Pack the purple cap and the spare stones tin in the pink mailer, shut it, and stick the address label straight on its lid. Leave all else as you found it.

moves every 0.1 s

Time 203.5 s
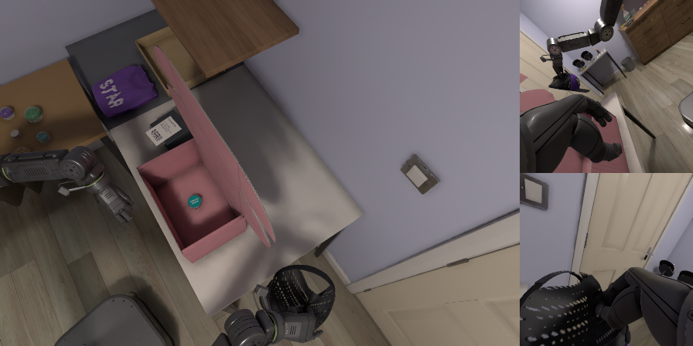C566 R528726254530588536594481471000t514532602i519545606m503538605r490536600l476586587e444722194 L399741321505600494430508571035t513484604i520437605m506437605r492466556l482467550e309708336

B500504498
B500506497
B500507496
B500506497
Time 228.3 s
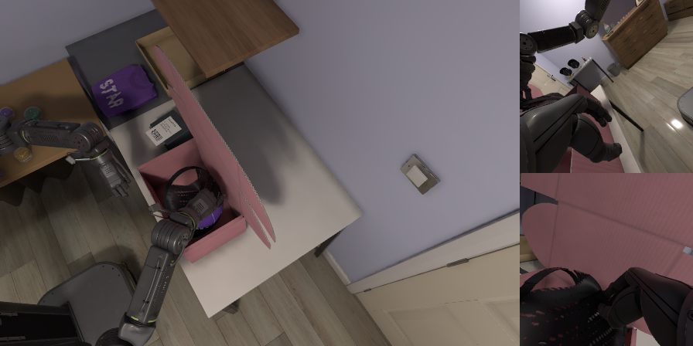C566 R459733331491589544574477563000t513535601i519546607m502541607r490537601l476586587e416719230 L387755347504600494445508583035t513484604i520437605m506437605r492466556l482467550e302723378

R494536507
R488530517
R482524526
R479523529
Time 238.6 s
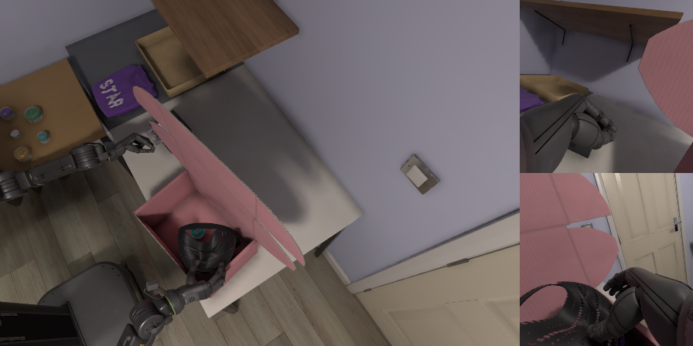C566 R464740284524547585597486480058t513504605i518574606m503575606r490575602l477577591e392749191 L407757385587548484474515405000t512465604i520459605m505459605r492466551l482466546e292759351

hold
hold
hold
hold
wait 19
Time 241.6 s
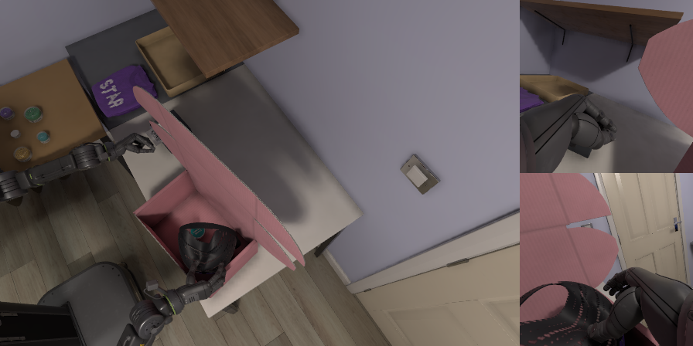C566 R464740284524547585597486480058t513504605i518574606m503575606r490575602l477577591e392749191 L407757385587548484474515405000t512465604i520459605m505459605r492466551l482466546e292759351

R500498504500495500500 L502493490506505502500t501498499i500500499m501500500
R502497508500490500500 L506487480511512504500t500507500i502491501m501490501r500500502l500500501
R503496511500487500500 L510480470517518506500t500519501i502478502m500482502
R503495512500486500500 L513478465520521508500t500523500i500476500m500480500l500500501
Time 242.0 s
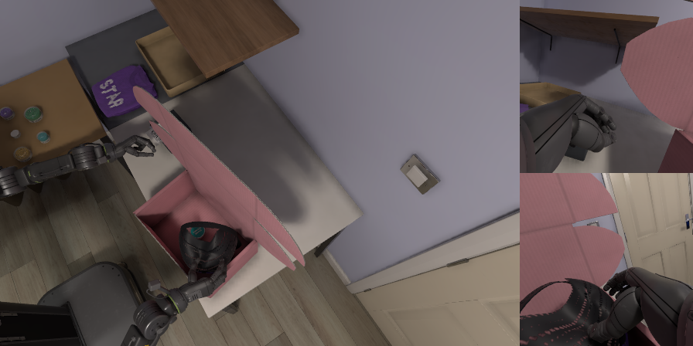C566 R465740286516547587598486489058t513504605i518574606m503575606r490575602l477577591e395745190 L409754379583553481464524410009t513472605i521450606m506450606r492466552l482466547e292756355

R503495512500485500500 L515476462522523509500i499484499m499482499r500500502l500500501
R503495512500485500500t500502500i500499500m500499500r500496500l500495501 L517475461523524509500i498492498m500489499l500500501
R503496512500485500500t500507500i499497500m500498500r500495500 L518474462523524509500t500503500r500500502l500500501
R503496512500486500500t500510500i499495500m500497500r500495500l500495500e519472500 L520473463523524509500l500500501
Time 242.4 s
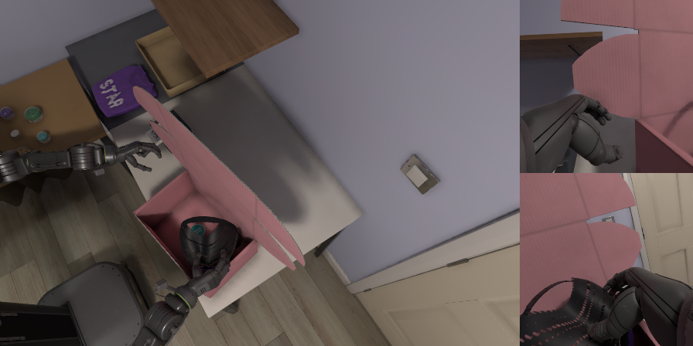C566 R466739291500547588599486507055t513506605i518573606m503574606r490572602l477572592e401737189 L415746366570567476438541433043t513489604i520434605m505433605r492466554l482466548e296746365

R502497513500486500500t500507500m500497500r500496500 L521472464523524509500i500499500
R502498512500486500500i500496500m500496500r500495500l500496500 L522472464523524509500
R502499512500486500500m500496500r500495500l499495500 L522471463523524509500
R502499513500486500500i500497500m500496500r500495500l499495500 L522471463523524508500e540456511
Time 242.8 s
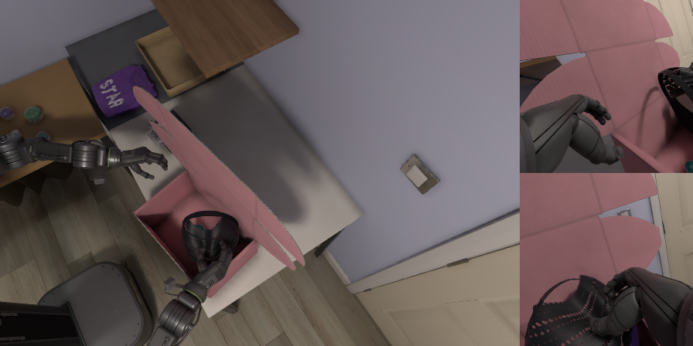C566 R466738296485547587596486524043t513513605i517568606m503570606r490566602l477568592e407729191 L422737353556580479419548466044t513489605i520433605m505432605r492466555l482466549e307733371

R502499514500486500500r500496500l500496500 L523470462524524508500l500501501e542456505
R500500514500485500500m500497500r500496500l500497500 L523470463524524508500
R500499514501485500500i500499500r500497500 L523470462524523508500
R500500515501485500500l500498500 L522470462524523508500l501500501
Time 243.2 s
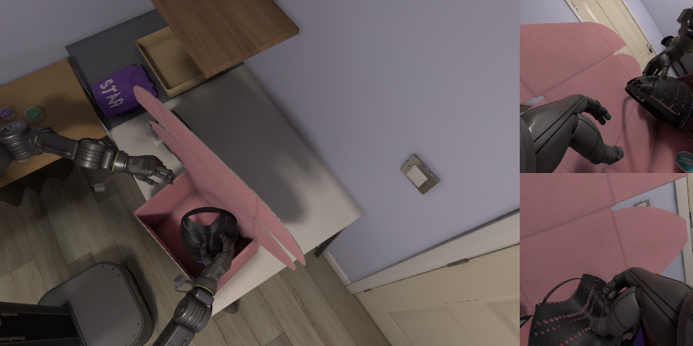C566 R467739300470547583590486540041t513513605i517566606m503566606r490562602l477563592e410729198 L430728340543590490410544504044t513489605i520433605m505432605r492466555l482467550e322718372

R500500515501486499500i500499500r500498500 L520472464523522507500
R500500513500487499500m500499500l500498500 L518474467521520506500
R499500509 L515479473517517505500
R498499504500496500500t500502500i500499500m500499500r500499500 L511483479513513504500
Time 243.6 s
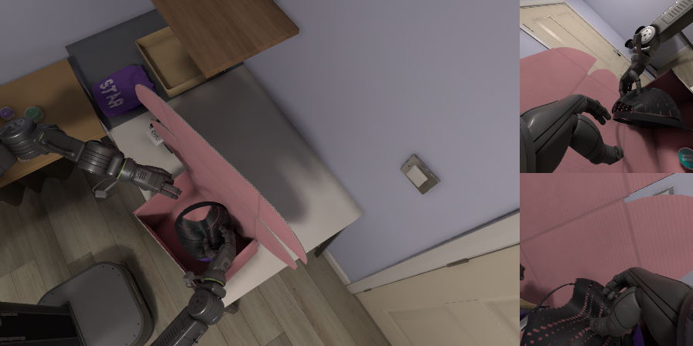C566 R467739305458546578583486554040t513513605i517565606m503565606r490560602l477561592e411730208 L437719329535594505412531536044t513489605i520433605m506432605r492466555l482467550e336706366

R498499501r500499500 L505489487508508502500
Rm500499500 L501494494
Ri500499500r500498500l500499500
Rm500499500
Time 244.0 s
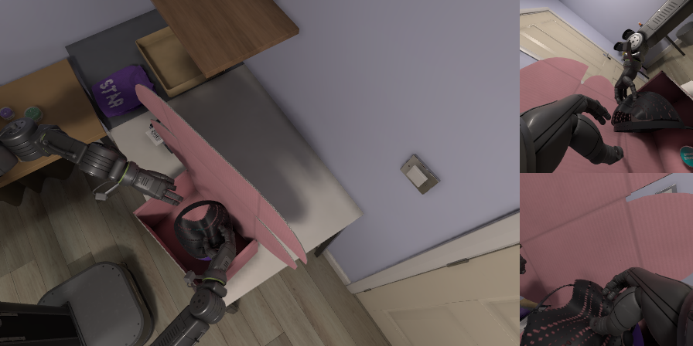C566 R467739305457546577583486555038t513513605i517565606m503564606r490560602l477561592e411730209 L439717326534594509414526544044t513489605i520433605m506432605r492466555l482467550e339703363

Ri501498500
Rt499502500m500499500l500499500
Rr500499500
R498499501m500499500r500498500l500499500
R497499501t500502500i500499500m500499500l500499500 L497499501
Rm500499500l500498500
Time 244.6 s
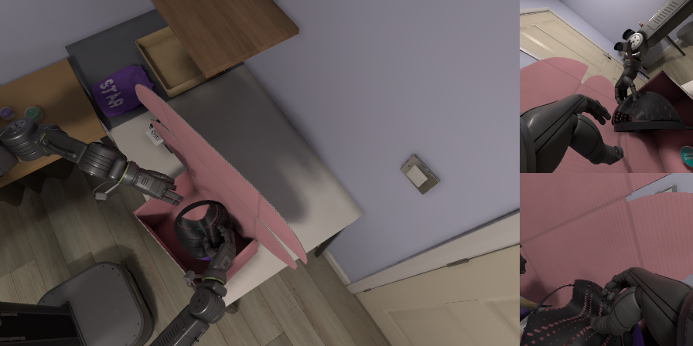C566 R467739305457546577583486554036t513515605i518563606m503563606r490558603l477559592e411730209 L439717326534594509414527544044t513489605i520433605m506432605r492466555l482467550e339703363

Ri500498500m500499500r500498500
Rt500502500m500499500
Rm500498500l500499500
Rt500503500i500499500r500498499l500499500
Ri500499500
Ri500498500m500499500r500498500l500498500
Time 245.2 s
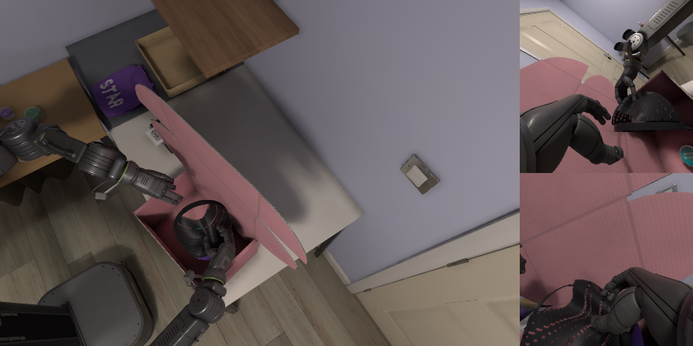C566 R467739305457546577583486554031t513517605i518561606m504560605r489556602l477557592e411730208 L438717326534594509414527544044t513489605i520433605m506432605r492466555l482467550e339703363

Rt499503500m500498500r500497500
Rl500498500
Rt500503499i500498499l500498500
Rt500503499m500498500r500497500l500498500
Rt500503499i500498500
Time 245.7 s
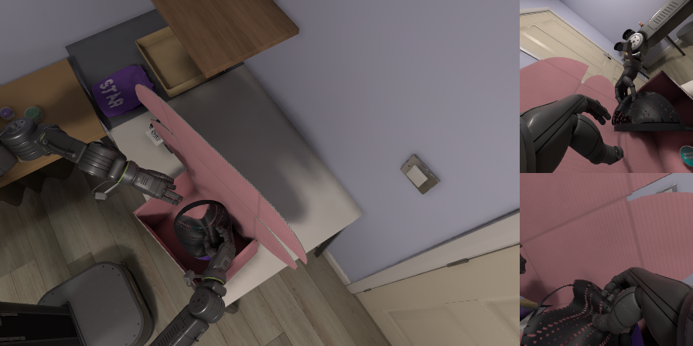C566 R467739305457546577583486554027t513519605i518558605m504558605r489554603l477554592e411730208 L438717326534594509414527544044t513489605i520433605m506432605r492466555l482467550e339703363

hold
hold
hold
hold
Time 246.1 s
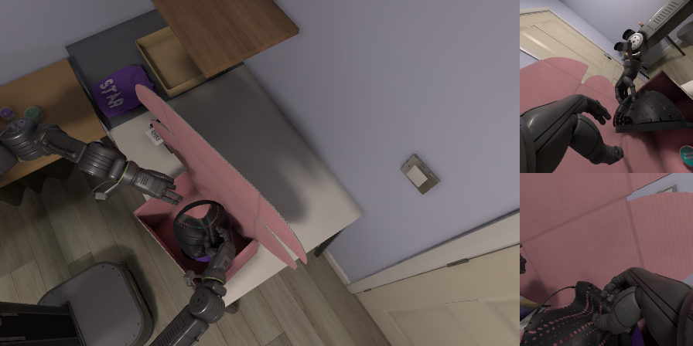C566 R467739305457546577583486554025t513520604i518557606m504557605r489553603l477554592e411730208 L438717326534594509414527544044t513489605i520433605m506432605r492466555l482467550e339703363

hold
hold
hold
hold
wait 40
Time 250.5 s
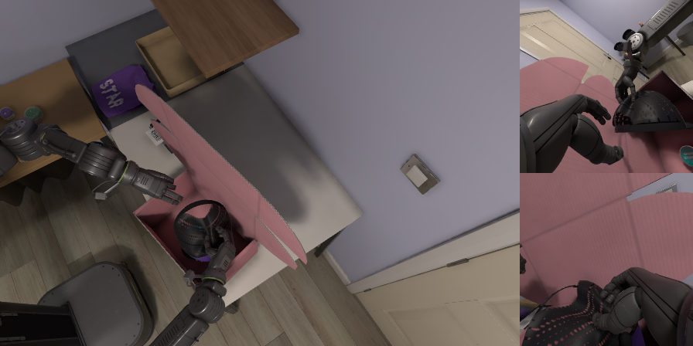C566 R467739305457546577583486554025t513520604i518557606m504557605r489553603l477554592e411730208 L438717326534594509414527544044t513489605i520433605m506432605r492466555l482467550e339703363

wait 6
Rt500503500i500499500
Rt501512498i499494499m500497499
Rt502522494i499489497m500494498l500499500
Rt503529489i499484495m500491497r500498499l500498500
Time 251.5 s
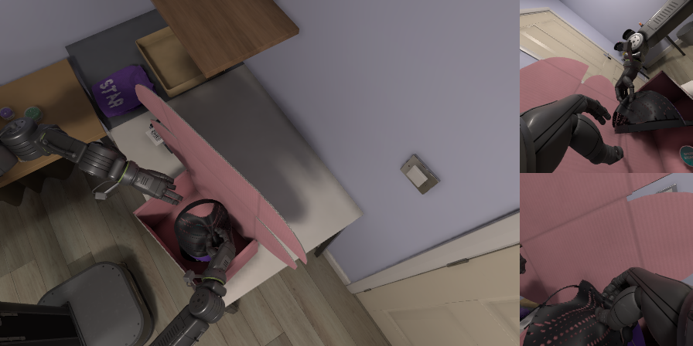C566 R467739305457546577583486554007t514532602i517551604m504553604r489552603l477554592e411730208 L438717326534594509414527544044t513489605i520433605m506432605r492466555l482467550e339703363

Rt502524489i500487495m500492497r500497499l500497500
Rt502516492i500489496m500494498r500496500l500496500
R498498501t502517492r500496500
Ri499488496m500494499l500497500
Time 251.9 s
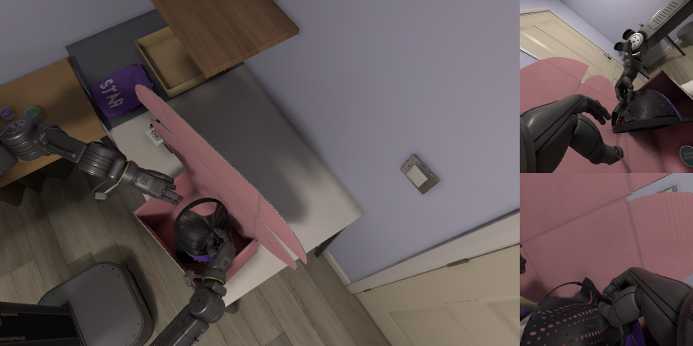C566 R467739305457546577583486554000t514537601i517550604m503550604r489549602l477550592e411730208 L438717326534594509414527544044t513489605i520433605m506432605r492466555l482467550e339703363

Rt502518491i499487495r500497500
R499498500i500486495m500493498r500497500l500497500
Rt502519491r500496500
Rt502519490
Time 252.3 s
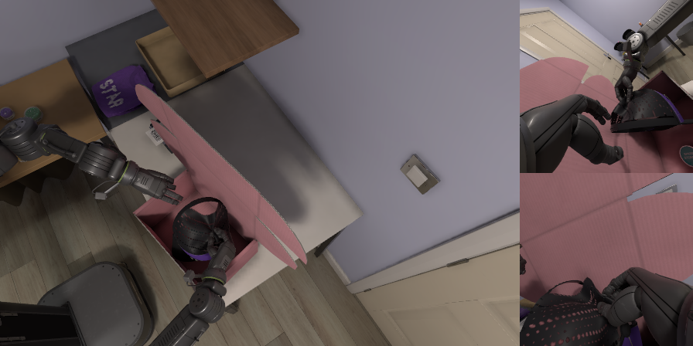C566 R467739305457546577583486554000t515536602i518549605m503548604r489546603l477547592e411730209 L438717326534594509414527544044t513489605i520433605m505432605r492466555l482467550e339703363

R498498500499500499500t501520490i499485494m501494497l500498500
R497497498496498495500m501493497
R495495496492496490500
R495494495489495487500t501521489r501498499
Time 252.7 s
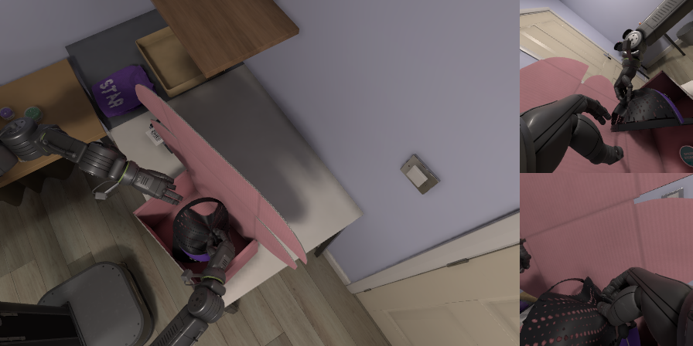C566 R466738305458551575581484557000t515536602i518549605m503547604r489546603l477546592e412729208 L438717326534594509414527544044t513489605i520433605m506432605r492466555l482467550e339703363

R495494495488495485500l500499499
R496494496488495485500r500497499
R497495496488495485500
R498496497488495485500i498484494
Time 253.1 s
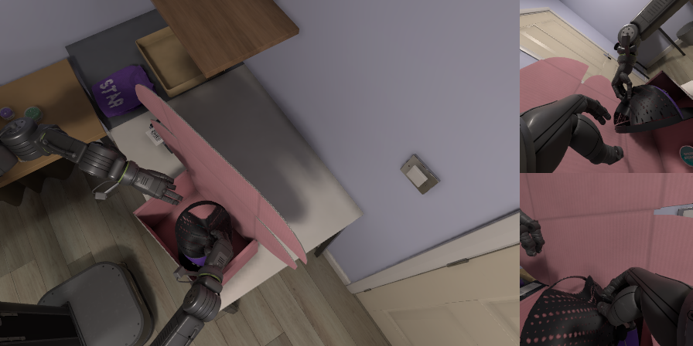C566 R466737303466570562573478565000t515536602i518549605m503547604r489545603l477545591e414724206 L438717326534594509414527544044t513489605i520433605m506432605r492466555l482467550e339703363

R498497498488495485500e507485502
R498497500488494485500
R498499500488494485500t503522489m500493497l500499500
R497500501488495486500
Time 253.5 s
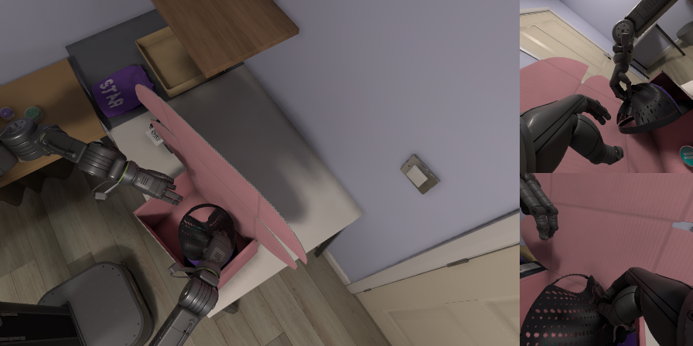C566 R466737302474582551565476572000t513536602i514549605m503547604r489544603l477545591e415720206 L438717326534594509414527544044t513489605i520433605m506432605r492466555l482467550e339703363

R497501501489495487500i502483493
R497499501492497491500
Rt504523488m501492496r501498500l500499500
hold
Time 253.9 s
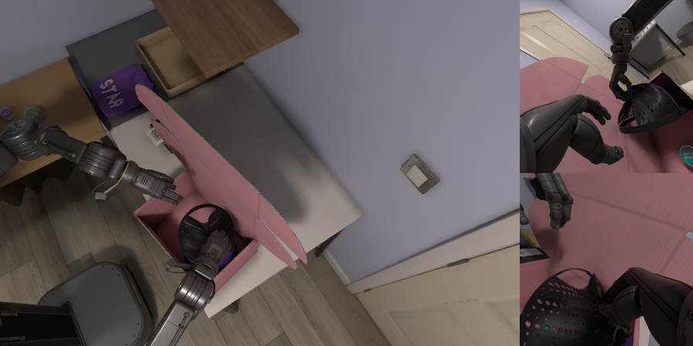C566 R466738302483590540559476577000t512536602i513549605m502547605r489544603l477544591e416718207 L438717326534594509414527544044t513489605i520433605m506432605r492466555l482467550e339703363

hold
Rr500498499
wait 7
R492508503498501500500
R485516507496502500500
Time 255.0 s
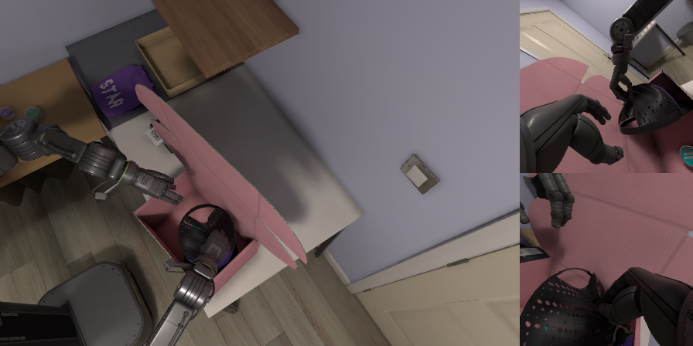C566 R465739303483590540560477577000t512536603i514549605m502546605r489543603l477544591e416718207 L438717326534594509414527544044t513489605i520433605m506432605r492466555l482467550e339703363

R479520512494503499500
R476518516494503499500
R475517519494504500500
R475517520494504500500
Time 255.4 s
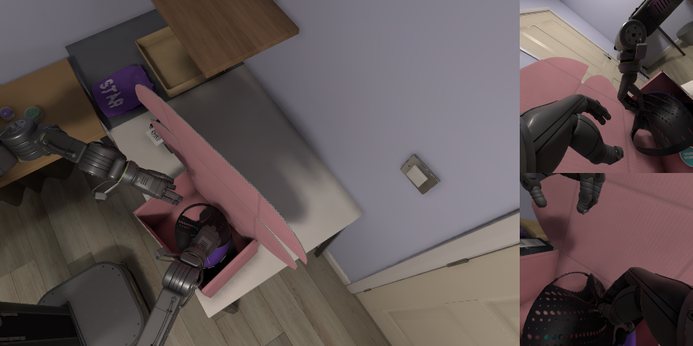C566 R457746308485593534563482576000t512536603i514549605m502546605r489543603l477544591e416720208 L438717326534594509414527544044t513489605i520433605m506432605r492466555l482467550e339703363

R476518520493504500500
R478519518493504500500
R478521518493504500500
R479522517493504500500
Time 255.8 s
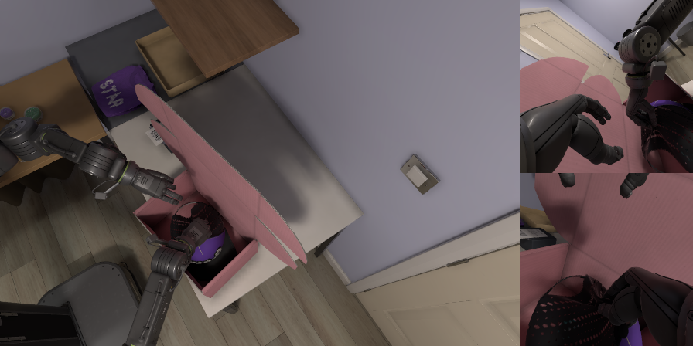C566 R450754315486595527566489574000t512536603i514549605m502547605r489544603l477543591e416722214 L438717326534594509414527544044t513489605i520433605m506432605r492466555l482467550e339703363

R480524516493504500500e498506520
R481525515494504501500r501494497e498506520
R483527514494503501500
R483527513495503501500
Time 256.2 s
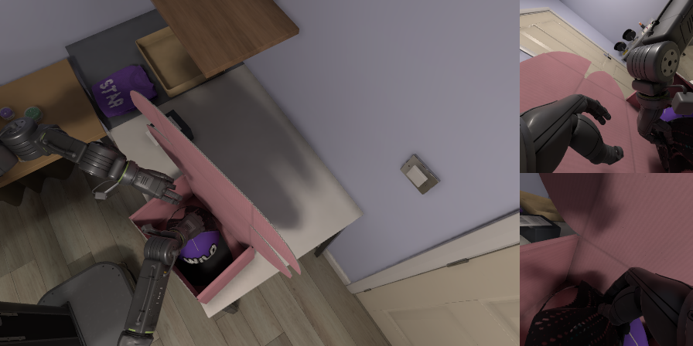C566 R444763320487597520569495572000t512535603i514549605m502546605r489542602l478544592e415724220 L438717326534594509414527544044t513489605i520433605m506432605r492466555l482467550e339703363

R486525511r501496498
R488522509497502500500
R492515505l499499500
hold
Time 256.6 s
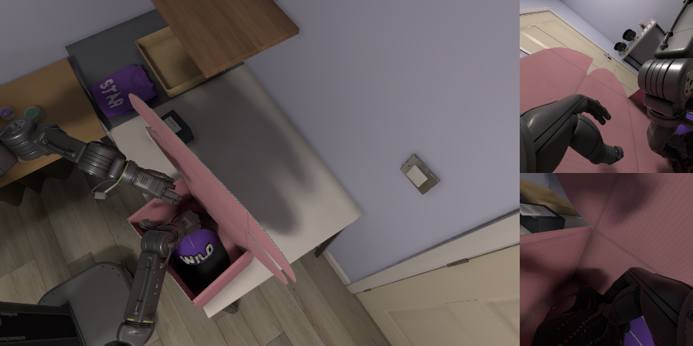C566 R440769323488598517570497571000t512535603i514548605m502546605r489542602l479544591e413727225 L438717326534594509414527544044t513489605i520433605m506432605r492466555l482467550e339703363

Rr501497499
R499502498501501501500
hold
hold
hold
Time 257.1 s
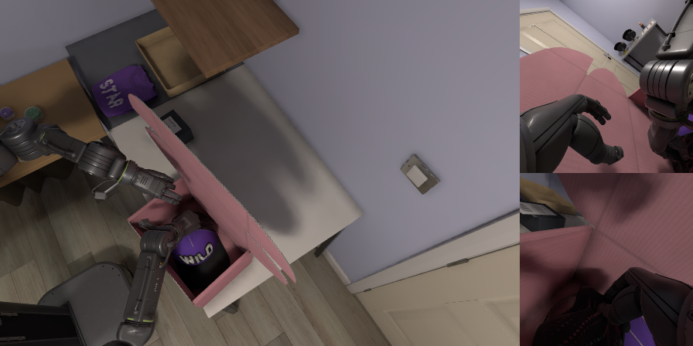C566 R440770323488598516570497571000t513535603i514548605m502546604r489542602l479544592e413728225 L438717326534594509414527544044t513489605i520433605m505432605r492466555l482467550e339703363

hold
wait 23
Ri503483493
hold
hold
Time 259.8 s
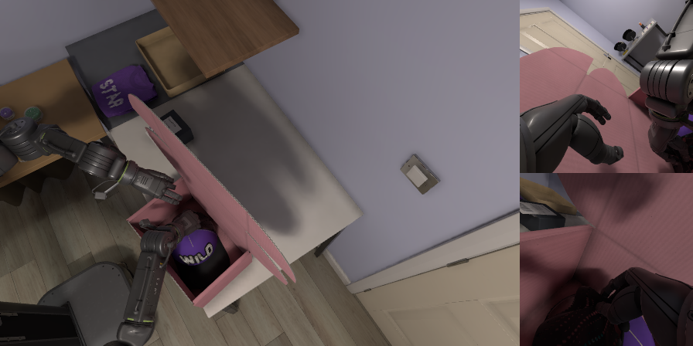C566 R440770323488598516570497571000t516535603i522547605m503545604r489542601l480544592e413728225 L438717326534594509414527544044t513489605i520433605m506432605r492466555l482467550e339703363

Rt500525487
Ri493486494
Rm501494497
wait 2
Rt501525488i493487494m501494498r500499500l497500500
R499500498502501500500t499509497i494498499m500506502r500506502l495507502
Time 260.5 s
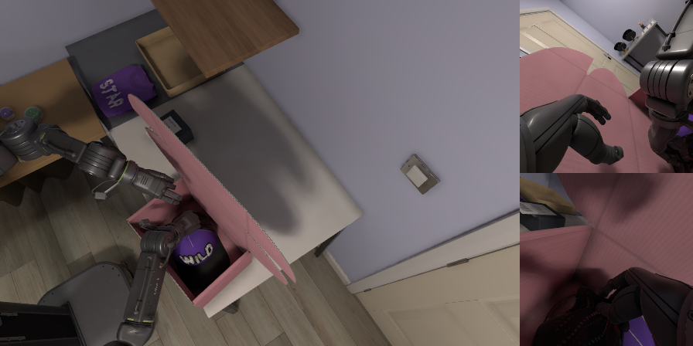C566 R440770323488598517570497571000t515535603i521547606m503544605r489542602l480545592e413728225 L438717326534594509414527544044t513489605i520433605m506432605r492466555l482467550e339703363

R498500498t497480503i496520502m500524503r498528504l494524502
R498500497503501499500t498462501i500535500m500534501r498541501l495534498
R498499498t499458499i499535498m501528500r501536498l498528496
R498499498502500499500t500465495i499523497m501516499r503524495l501516495
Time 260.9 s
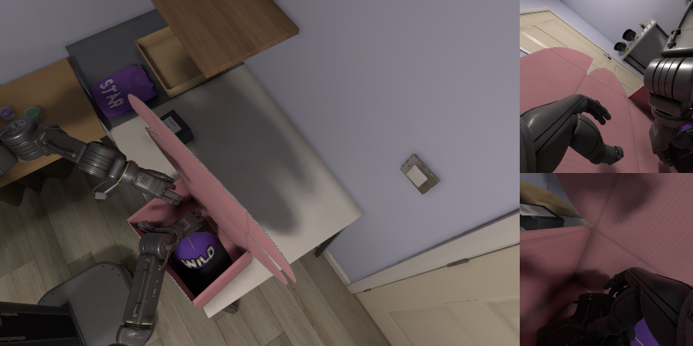C566 R440770323489598519571494570066t513500605i518581606m503577607r489582603l475578591e413729223 L438717326534594509414527544044t513489605i520433605m506432605r492466555l482467550e339703363

R498499498502500499500t500475494i499508499m500510499r502508497l501509496
R498499498502500498500t500485495i500501500m500506499r500500499
R498499498502500498500t500493497i500498500r499497501
R498499498502500498500t499499499l500501500
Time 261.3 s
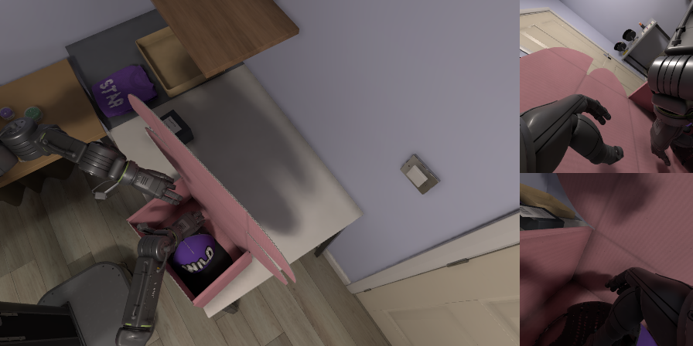C566 R440770322491597521571491570081t513482600i518582606m503584606r489585602l476585588e413729222 L438717326534594509414527544044t513489605i520433605m506432605r492466555l482467550e339703363

R498499498502500498500t499503501
R497499499502500498500t499505502
R497499499502500498500t499507503
R497499499t499507503
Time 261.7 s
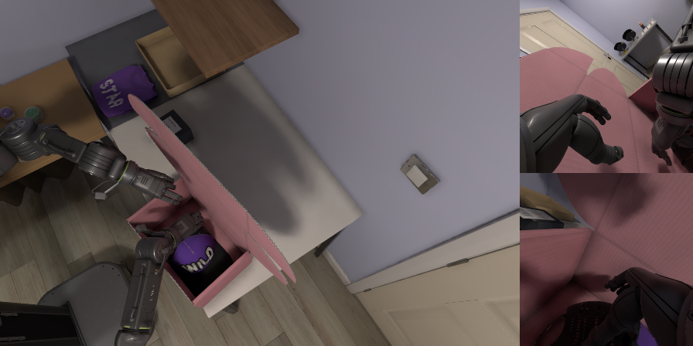C566 R439770322494597523571488570081t512488603i518581607m503585606r489585602l476585588e412730221 L438717326534594509414527544044t513489605i520433605m505432605r492466555l482467550e339703363

R498499498502500498500t500507502
Rt500506501
R498499499502500498500
R498499499t501503501
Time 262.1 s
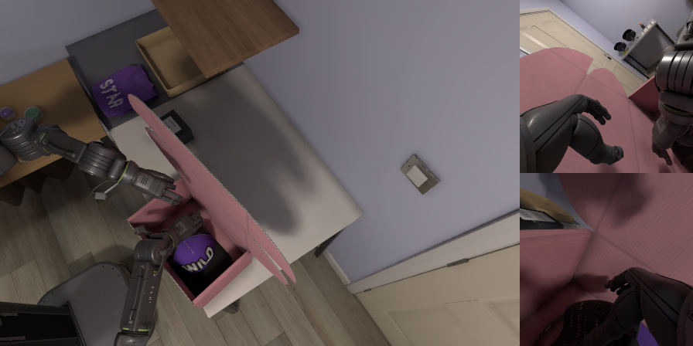C566 R439769322495597525570485570077t512494604i518581607m503585606r489585602l476585588e412731219 L438717326534594509414527544044t513489605i520433605m506432605r492466555l482467550e339703363

R498500498502500498500t501503501 L499500500
R498500498502500498500
R497500499502500498500
R497500499502500498500
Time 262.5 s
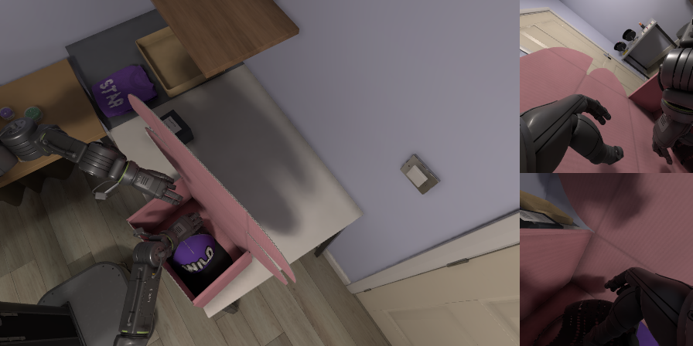C566 R439769321497596527570482569075t512495604i518581607m503585606r489585602l476585588e412731218 L438717326534594509414527544044t513489605i520433605m506432605r492466555l482467550e339703363

R497500499
R498500499501500498500
R498498499t502501500
R498497500
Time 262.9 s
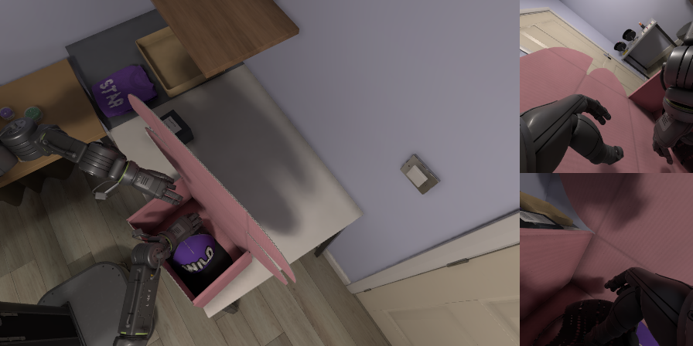C566 R438769321499596528569481569075t512496604i518581607m503585606r489585602l476585588e411732217 L438717326534594509414527544044t513489605i520433605m506432605r492466555l482467550e339703363

R498495500t503500500
R499494500
R499492499
R499490499i500503499
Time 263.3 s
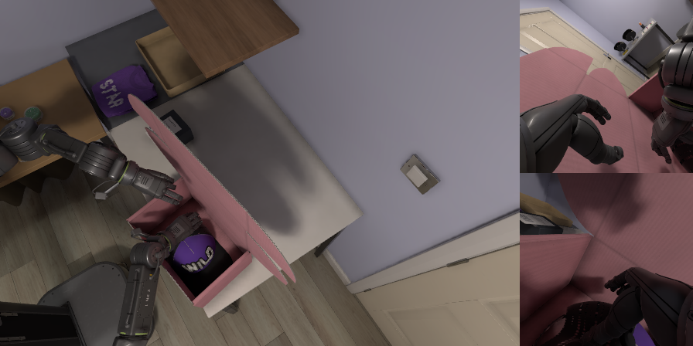C566 R438767321499596528569480569076t514495604i518581607m503585606r489585602l476585588e412731217 L438717326534594509414527544044t513489605i520433605m505432605r492466555l482467550e339703363

R499488498
R499487498t499499500
R499486498t498499500
R499486498
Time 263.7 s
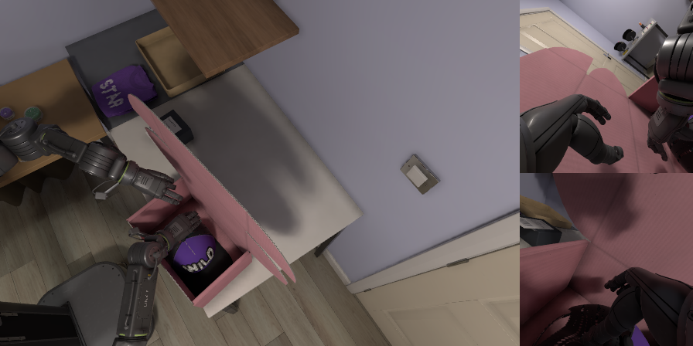C566 R438763320499596528570480569076t514494604i518581607m503585606r489585602l476585588e412730216 L438717326534594509414527544044t513489605i520433605m506432605r492466555l482467550e339703363

R500485498
R499484498
R499483499
R499484499e504491500
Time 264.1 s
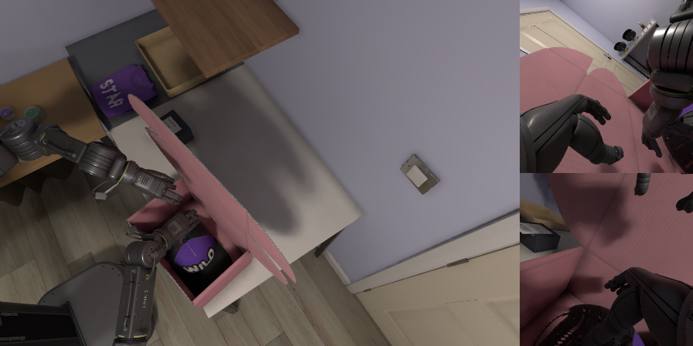C566 R438758320499596528569480569076t512494604i518581607m503585606r489585602l476585588e413728216 L438717326534594509414527544044t513489605i520433605m506432605r492466555l482467550e339703363

R499485498e504491500
R499486498e503492500
Re502495500
hold
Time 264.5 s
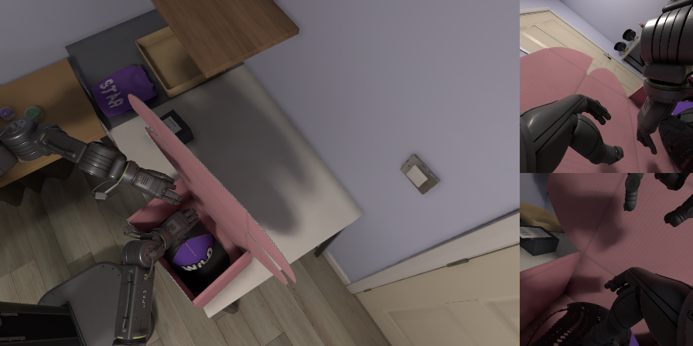C566 R438754319499596528569480569076t512494604i518581607m503585606r489585602l476585588e414725215 L438717326534594509414527544044t513489605i520433605m506432605r492466555l482467550e339703363

R499498500
hold
hold
hold
R501496497504500502500t501500500 L493509499500497505500t500497500i500503500m500503500
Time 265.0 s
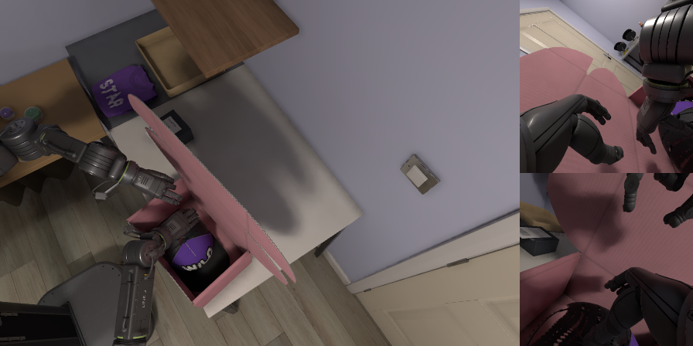C566 R438753319499596528569480569076t512494604i518581607m503585606r489585602l476585588e415725215 L438717326534594509414527544044t513489605i520433605m506432605r492466555l482467550e339703363

R504493494507501505500 L487519498500494510500t500496500i500502501m500502500
R506491492510501508500 L482527497500492515500t501489499i500505500m500505499r500500499l500500498
R507490491510500509500 L481530496500492516500t500498500i500501500m500501500r500501500l500501500
R507490491510500509500 L481531497501492517500t500501500i500501500m500501500e503500497
